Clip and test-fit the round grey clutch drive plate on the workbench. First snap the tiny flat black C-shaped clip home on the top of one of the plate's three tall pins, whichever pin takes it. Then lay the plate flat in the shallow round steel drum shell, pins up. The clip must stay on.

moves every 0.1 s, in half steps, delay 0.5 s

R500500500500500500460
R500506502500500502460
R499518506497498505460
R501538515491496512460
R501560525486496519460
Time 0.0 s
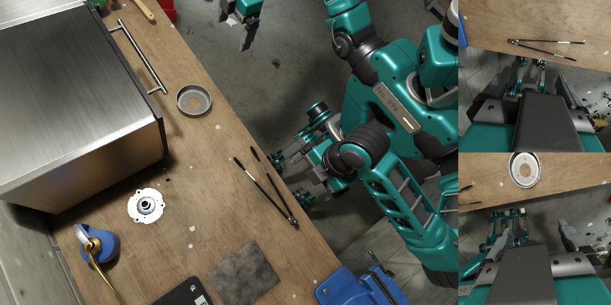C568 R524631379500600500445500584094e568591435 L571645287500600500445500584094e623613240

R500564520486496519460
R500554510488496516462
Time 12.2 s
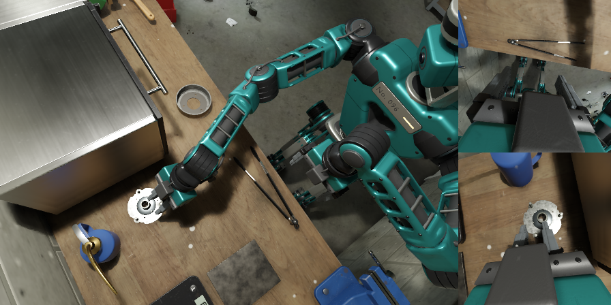C568 R478680275449580469448500585035e546646353 L571645287500600500445500584094e623613240

R500504500
R500504500
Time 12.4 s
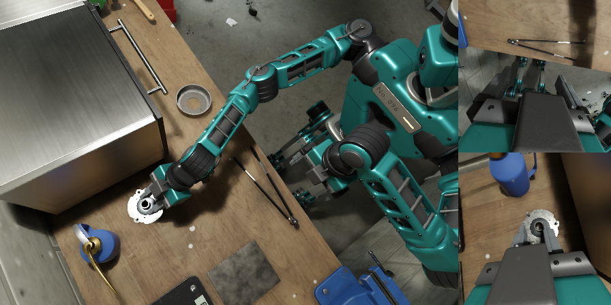C568 R473679275444576468450500587035e546646352 L571645287500600500445500584094e623613240

hold
hold
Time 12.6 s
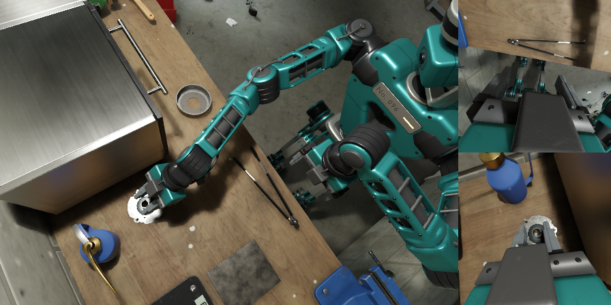C568 R470680274441574468452500588035e546644351 L571645287500600500445500584094e623613240

hold
hold
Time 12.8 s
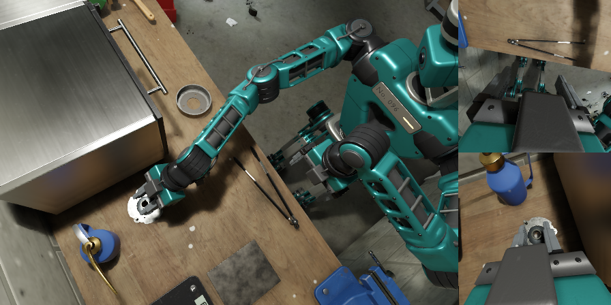C568 R469680274440573467453500588035e546644352 L571645287500600500445500584094e623613240

R500510500
R500518500
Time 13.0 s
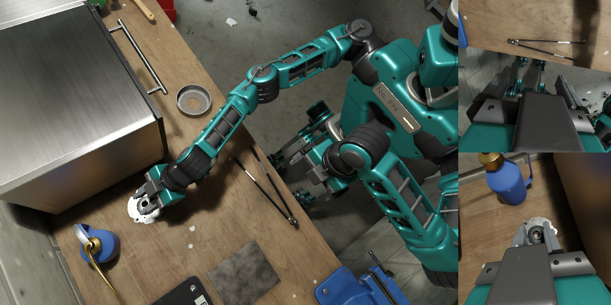C568 R469680274440573467453500588035e546644352 L571645287500600500445500584094e623613240

R500520500
R500516500
R500510500
R500504500
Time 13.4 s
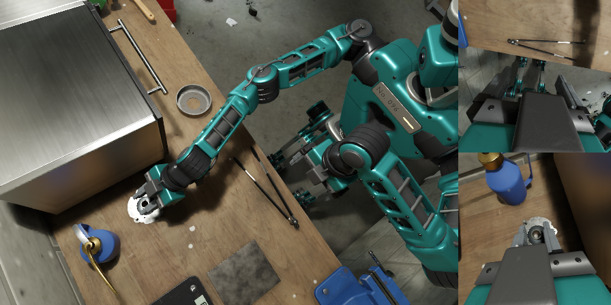C568 R469680274440573467452500588035e546644352 L571645287500600500445500584094e623613240

R500502500
R500500500500500500465
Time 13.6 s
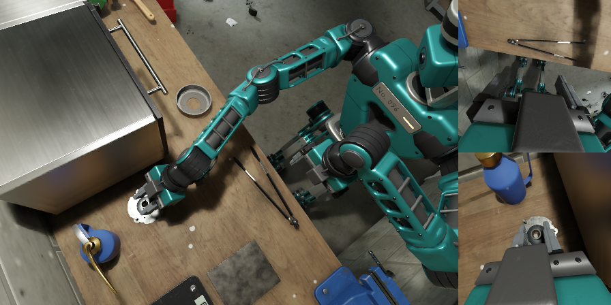C568 R469682275440573467452500588035e546645352 L571645287500600500445500584094e623613240

hold
hold
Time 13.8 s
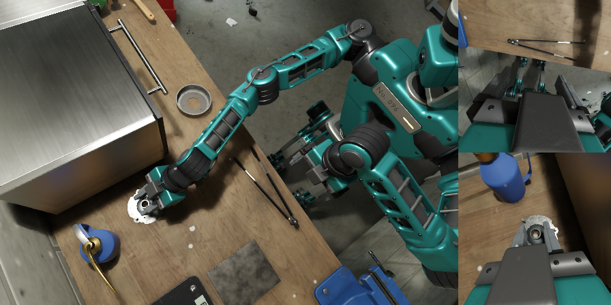C568 R469684275440573467452500588035e546646351 L571645287500600500445500584094e623613240

hold
hold
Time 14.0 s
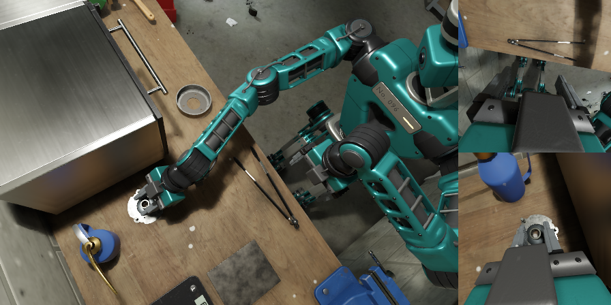C568 R469685275440573467452500588035e546646351 L571645287500600500445500584094e623613240

hold
R500488500
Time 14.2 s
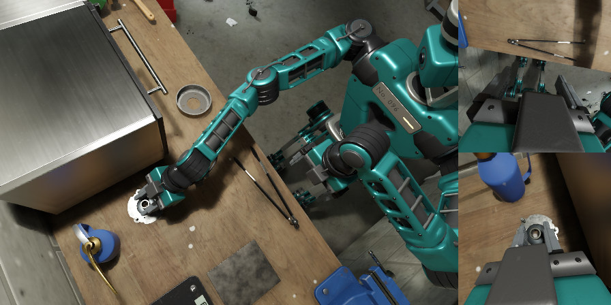C568 R469685275440573467452500588032e546646351 L571645287500600500445500584094e623613240

R500472500
R504444501
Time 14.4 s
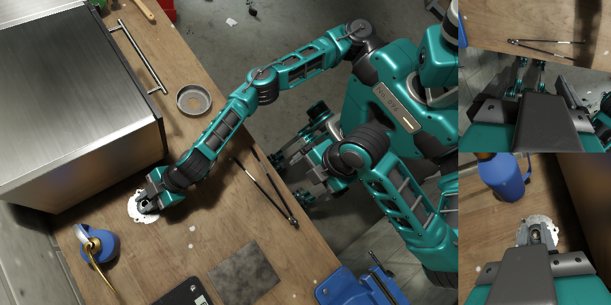C568 R469685275440573467452500588024e546646351 L571645287500600500445500584094e623613240

R515428507
R534440522500502500500
R554464536500504500500
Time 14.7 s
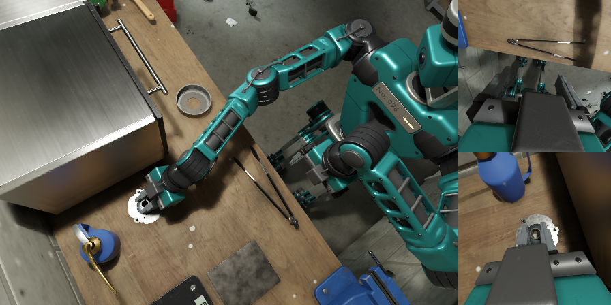C568 R469685275440573468452500588024e546646351 L571645287500600500445500584094e623613240

R568484545500506500500e480532575
R579494552500506500500e484532574
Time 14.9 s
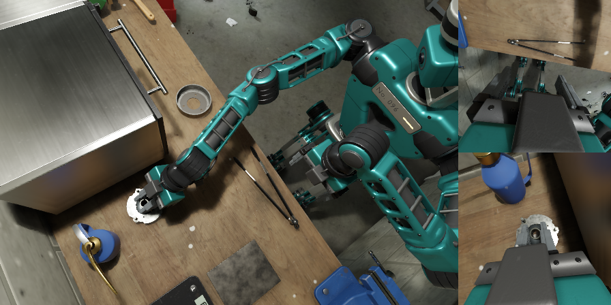C568 R469681275440573468452500588024e546645352 L571645287500600500445500584094e623613240

R584500557500506500500e488526575
R583502563e493524570
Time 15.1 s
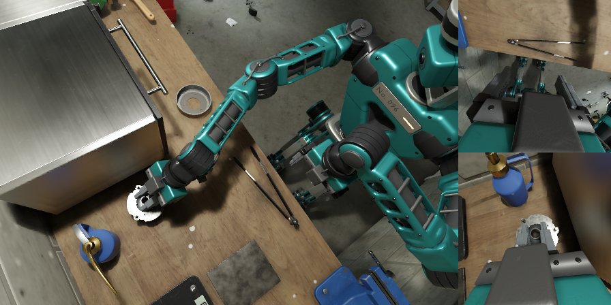C568 R472673276440573467453500588024e544643354 L571645287500600500445500584094e623613240

R577502568500506498500
R567500578500508498500
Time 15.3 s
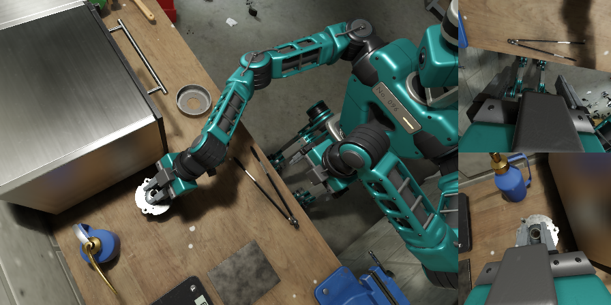C568 R476670279440573468454500589024e541644362 L571645287500600500445500584094e623613240

R552500589500508500500
R538502598500506500500
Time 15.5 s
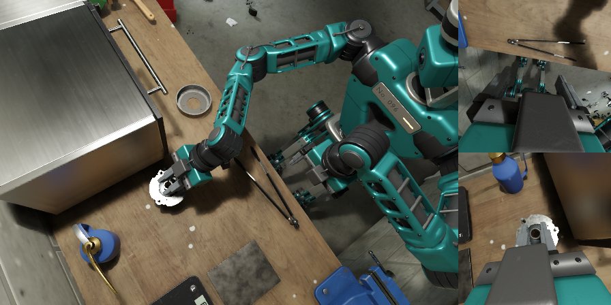C568 R485669285439573469456500590024e539648370 L571645287500600500445500584094e623613240

R521500601500506500500
R506500604502508498500
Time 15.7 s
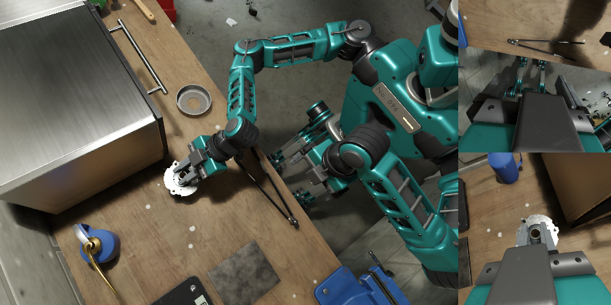C568 R494670291438573470457500590024e538650378 L571645287500600500445500584094e623613240

R496500605502508498500
R485500605500506500500
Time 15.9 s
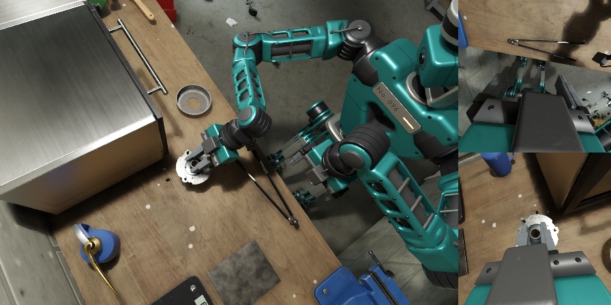C568 R502669302437573472460500592024e538652385 L571645287500600500445500584094e623613240

R482500604500506500500
R480500600500506500500
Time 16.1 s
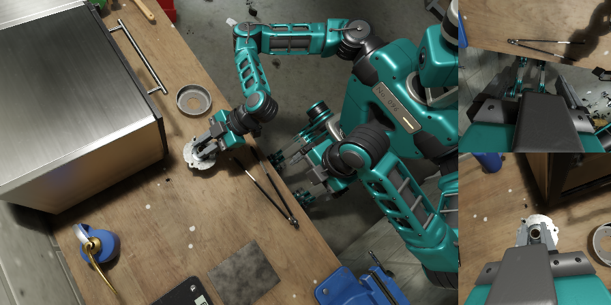C568 R505670310437573473461501592024e538652395 L571645287500600500445500584094e623613240

R480500592500506500500
R483502580500506500500
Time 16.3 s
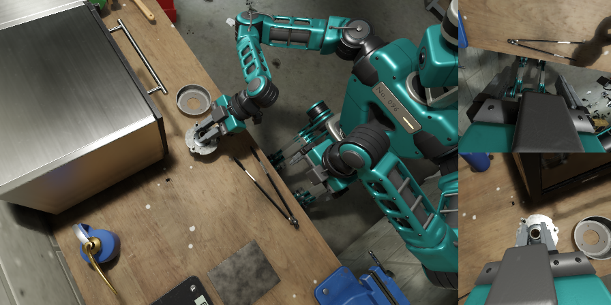C568 R506670324436573476464500593024e540651405 L571645287500600500445500584094e623613240

R489506561
R493516541
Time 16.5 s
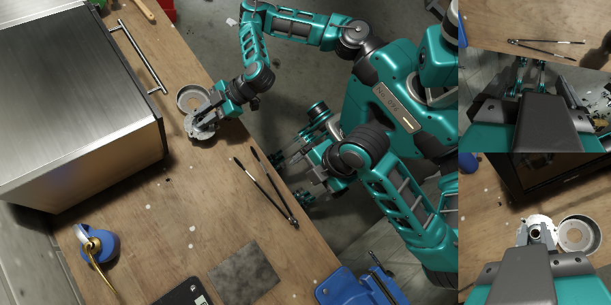C568 R504670333436573477466500594024e543649417 L571645287500600500445500584094e623613240

R495522525
R497518512
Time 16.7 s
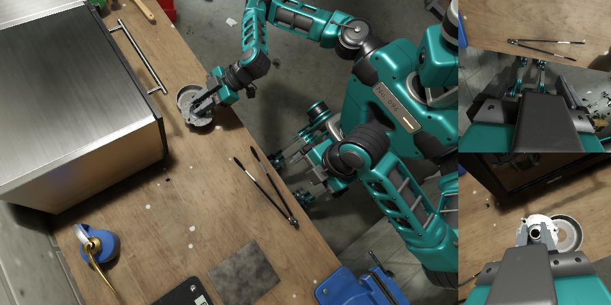C568 R501670347435573478468500595024e547647427 L571645287500600500445500584094e623613240

R499510504
R500504500
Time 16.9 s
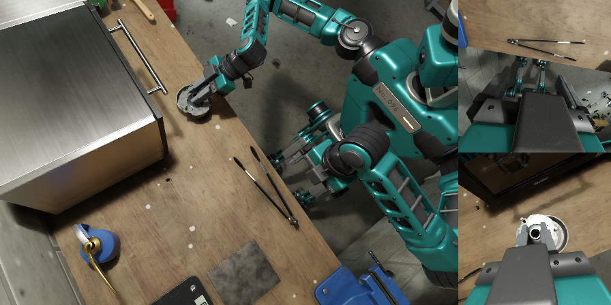C568 R500670353435573479470500595024e552643435 L571645287500600500445500584094e623613240

R500502500
hold
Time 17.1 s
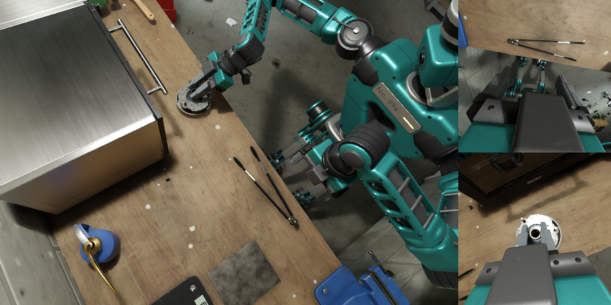C568 R498673358435573479470500595024e555641439 L571645287500600500445500584094e623613240

hold
R502498500
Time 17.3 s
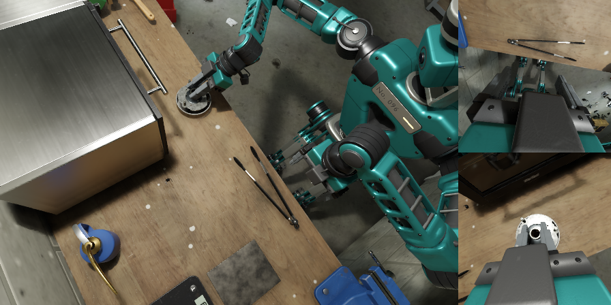C568 R498674359435573479470500595024e557641440 L571645287500600500445500584094e623613240

hold
hold
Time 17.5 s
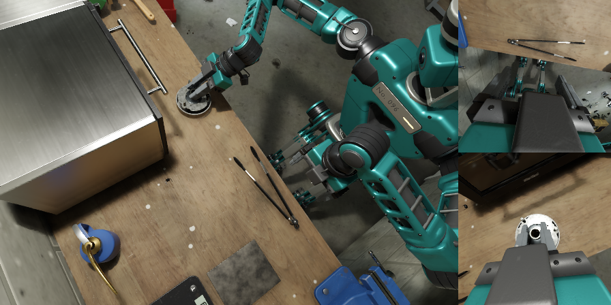C568 R498675359435573480470500595024e557641440 L571645287500600500445500584094e623613240

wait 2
R500500500
R500504498
R502508498
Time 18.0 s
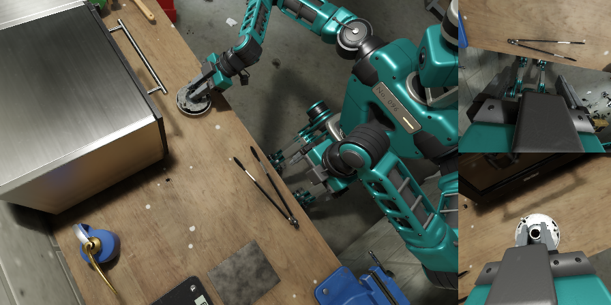C568 R498675359435573480470500595024e557641440 L571645287500600500445500584094e623613240

R502508500
R500508500
R500508500
R500508500
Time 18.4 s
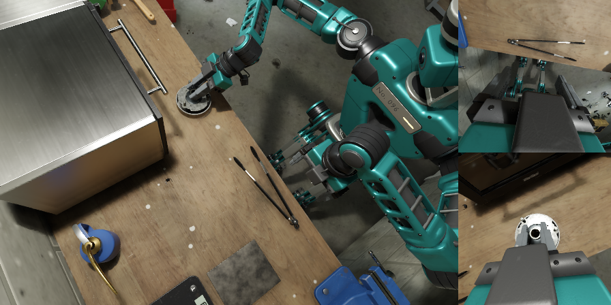C568 R498675359435573480470500595024e557641440 L571645287500600500445500584094e623613240

R500508500
R500508500
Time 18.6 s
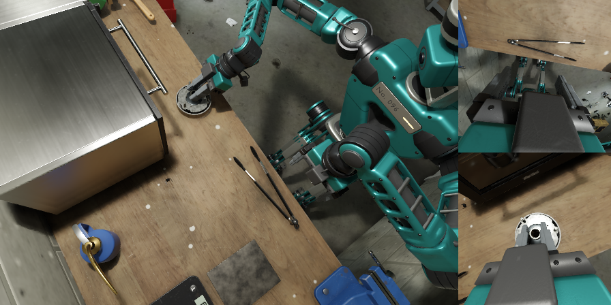C568 R498677359435573480470500596024e557642440 L571645287500600500445500584094e623613240

R502508500
R502508500
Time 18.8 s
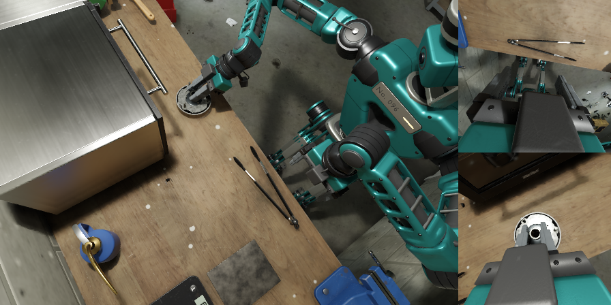C568 R498677359435573480470500596024e557642440 L571645287500600500445500584094e623613240

R502508500
R500508500
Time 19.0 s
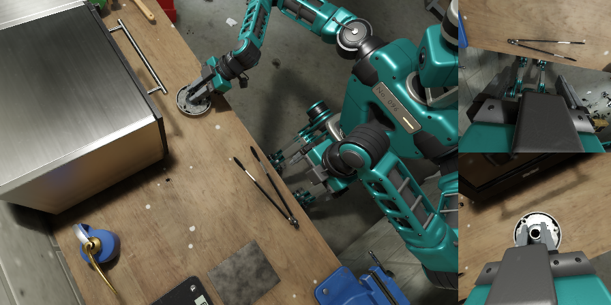C568 R498679359435573480470500595024e557642440 L571645287500600500445500584094e623613240

R500508500
R500508500
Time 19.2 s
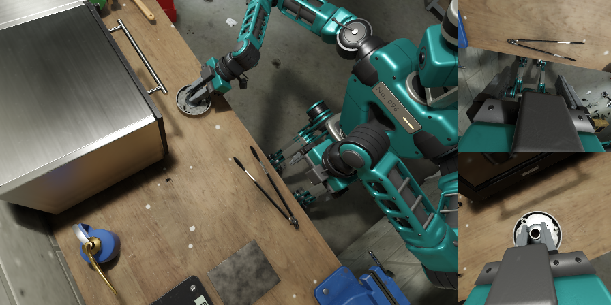C568 R498680359435573480470500595024e557642440 L571645287500600500445500584094e623613240

R500508500
R500506500
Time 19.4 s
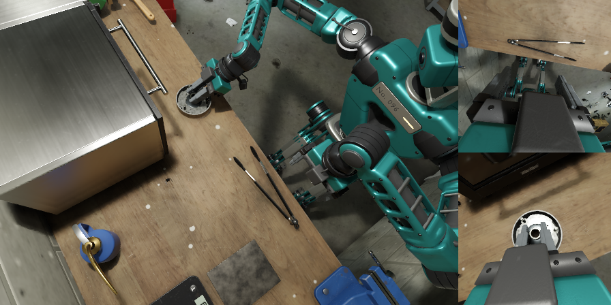C568 R498681359435573480470500595024e557642440 L571645287500600500445500584094e623613240

R502504500
R502502500
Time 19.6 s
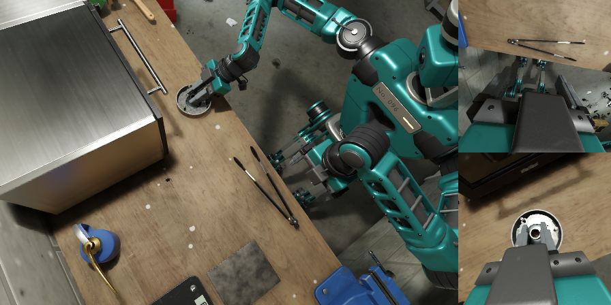C568 R498682359435573480470500595024e557643440 L571645287500600500445500584094e623613240

hold
hold
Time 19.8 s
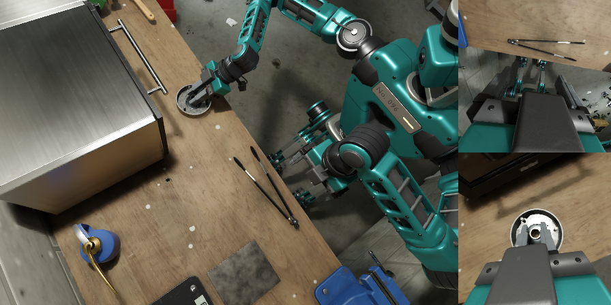C568 R498683359435573480470500595024e557643440 L571645287500600500445500584094e623613240

R500498500
hold
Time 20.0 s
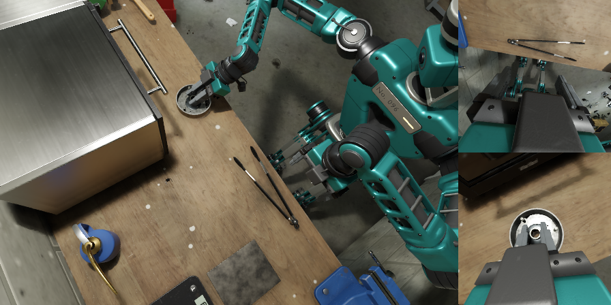C568 R498684359435573480470500595024e557643440 L571645287500600500445500584094e623613240

hold
hold
R500500500500500500515
R500500500500500500511
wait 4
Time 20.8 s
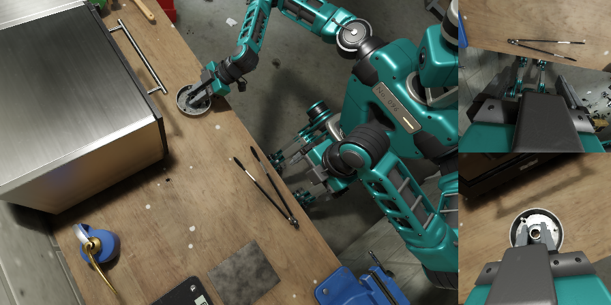C568 R498684359435573480470500595024e557643440 L571645287500600500445500584094e623613240

R500498500
R500490500
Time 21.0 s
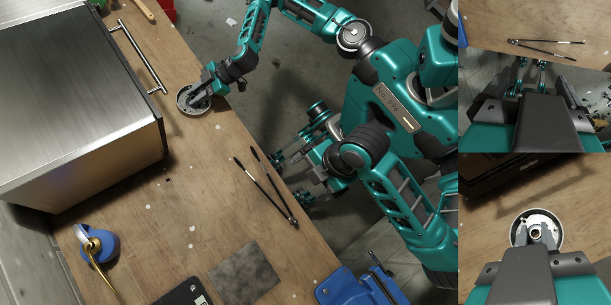C568 R498684359435573480470500595031e557643440 L571645287500600500445500584094e623613240

R502474500
R507452504
R519436508500500500540
R535428518500500500540
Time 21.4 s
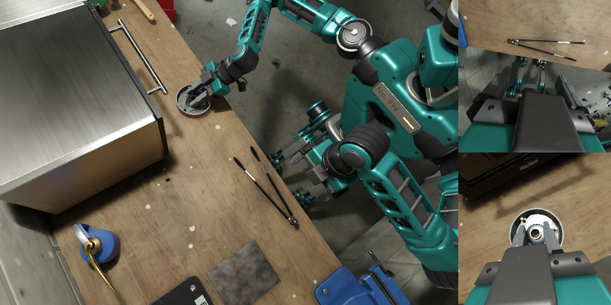C568 R498684359435573480470500595035e557643440 L571645287500600500445500584094e623613240

R546432524502500500540
R548442525502500500540
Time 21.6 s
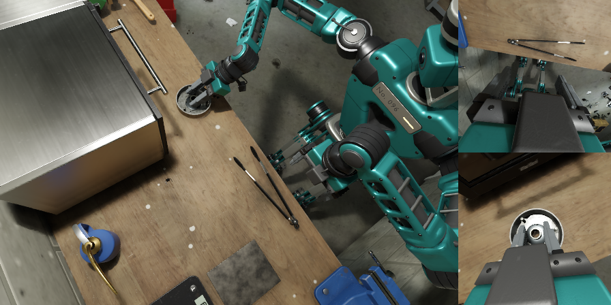C568 R498683359435573480470500595035e557643440 L571645287500600500445500584094e623613240

R542454521500500500540
R532464515500500500534
